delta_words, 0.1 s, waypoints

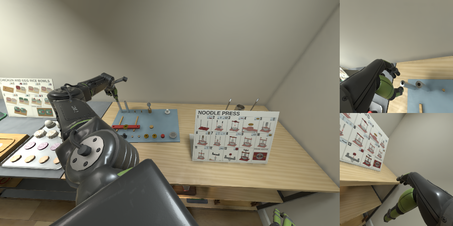R 356 575 27, 46 81 36, 64 -58 50, 96, tips 15 -12 123, 21 106 124, 4 106 125, -13 107 122, -28 104 102. L -402 494 703, -1 100 0, 51 1 -86, 33, tips 15 -23 124, 24 -70 126, 6 -71 125, -10 -40 66, -21 -39 59. Base. Head 51 43. Camera 647, 0 68 74, 100 0 0

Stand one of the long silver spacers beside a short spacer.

R right 1 tipaway 0t500500500i500500500r500500500 L right 3 down 37 near 1 tipaway 0 open 1t500501500i500500500r500500499l499500499 B500500500 E499500
